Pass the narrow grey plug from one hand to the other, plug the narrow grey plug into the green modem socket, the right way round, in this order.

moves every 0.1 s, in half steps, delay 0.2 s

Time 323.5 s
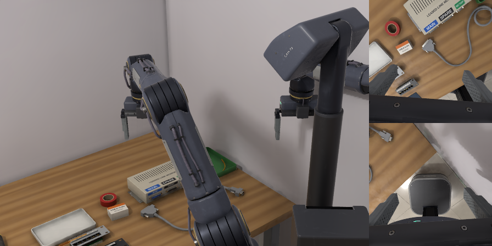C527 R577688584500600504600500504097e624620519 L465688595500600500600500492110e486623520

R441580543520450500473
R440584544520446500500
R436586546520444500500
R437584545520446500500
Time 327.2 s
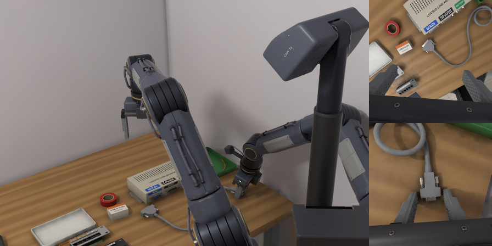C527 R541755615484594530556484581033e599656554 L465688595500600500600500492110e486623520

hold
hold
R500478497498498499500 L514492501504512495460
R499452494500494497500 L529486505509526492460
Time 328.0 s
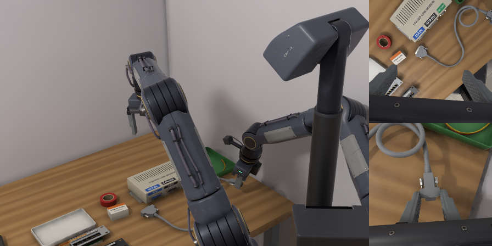C527 R539741613482594529549483585032e603650551 L473684598510599507593493465096e485622517

R485402480497478498500 L563472511517556478470
R483400479497478498500 L564470509517558478500
R483400479498476496500 L564470509519560479500
R483404479498476496500 L562470508519558479500
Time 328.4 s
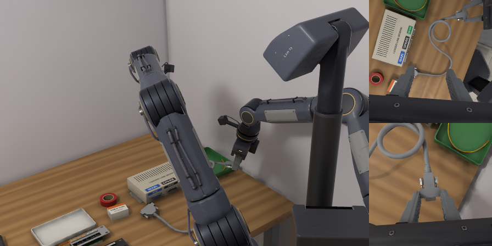C527 R536719610481595524534484593032e605644547 L487679601530595511567487427052e484622517

R482402481500476497500 L562470508519558479500
R482408481500478497500 L562472505518558481500
R485416480501480496500 L562476505518556481500
R488430483500482497500 L558484504515548481500
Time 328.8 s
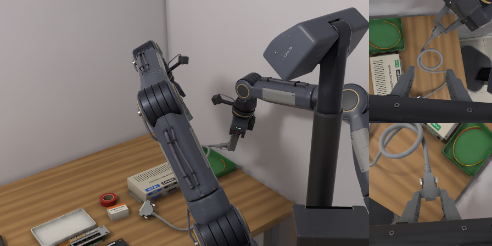C527 R531698606480596520516484597032e603640543 L500672603548587506527492404052e483625521

R490442487500484497500 L557504502511536486500
R493454489498488499500 L558526500507526491500
R496474492 L548534497504514495500
R500492497500498500500 L531530496
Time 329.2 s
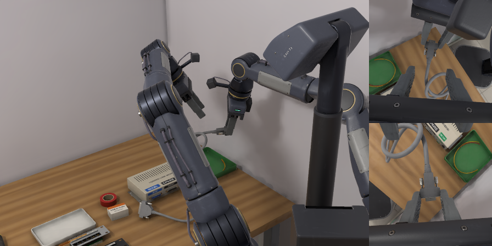C527 R529685603480597517504484599032e599640542 L512674604558581497497499400052e482628527

L516516495
L505504497
R502498497
hold
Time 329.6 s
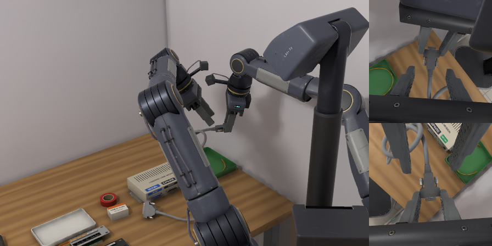C527 R528685603480597516503484599032e598640542 L516678603559581497495500400052e483628527

hold
hold
L502496497
L504496495
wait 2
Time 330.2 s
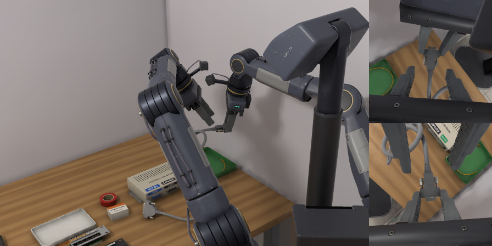C527 R528685603480597516503484599032e598640542 L516678603558581497495499400052e483627526

hold
L512514497506500499500
L522528497508498499500
L525532497508496499500
L524530498508496499500
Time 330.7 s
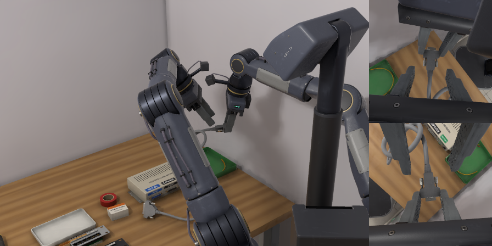C527 R528685603480597516503484599032e598640542 L518680603559581499495502400052e483627525

L520524498508498499500
L515518497506498499500
L510510497
L504502498
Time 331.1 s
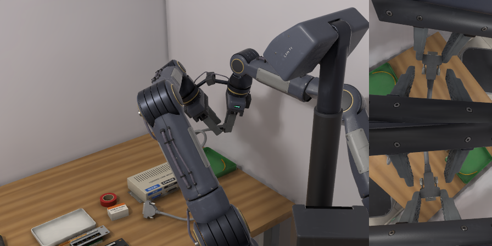C527 R529685603480597516503484599032e598640542 L522687603559580505498508400052e483626523

hold
L500498497502500501460
L502498497502500501460
L502498497500500500460
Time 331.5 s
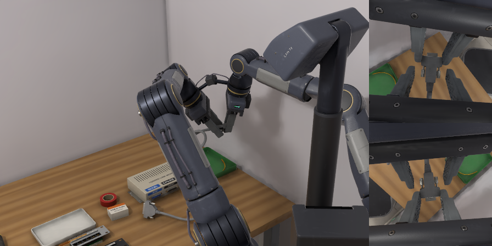C527 R528685603480597516503484599032e598640542 L523688603559580506498509400052e483626523

hold
L501498498500500500460
L501498498500500500468
hold
